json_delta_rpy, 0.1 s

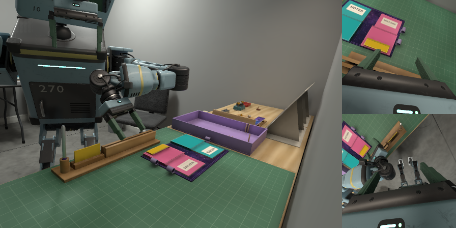R 427 65 359, 0 0 -100, 0 -100 0, 110. L 490 229 98, 55 46 -70, 64 -77 -1, 97. Base. Camera 1132 83 359, -88 39 -28, 38 92 10

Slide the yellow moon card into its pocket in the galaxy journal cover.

{"left": {"position": {"x": -2.0, "y": -26.0, "z": 0.7}, "rotation": {"roll": 1.5, "pitch": -2.1, "yaw": -2.0}}}
